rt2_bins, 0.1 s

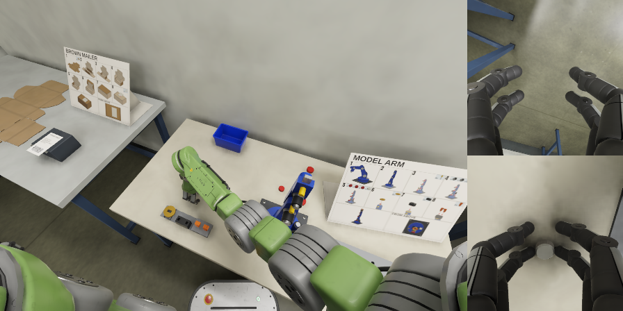R 499 159 15, -1 1 -100, -92 40 1, 25, tips 19 -21 146, 18 21 146, -18 20 147, -18 -21 146. L 186 604 202, 0 -1 -100, -100 0 0, 58, tips 18 37 146, 18 -37 147, -18 -37 147, -18 37 147. Base. Head 0 52. Camera 107 3 796, 61 -1 -79, -1 -100 0

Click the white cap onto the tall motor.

0 128 128 128 128 128 128 218 128 129 128 128 127 128 128 129 128 128 127 128 128 128 128 128 128 128 137 128 128 128 128 128 128 128 128 128 128 128 128 128 128 128 128 128
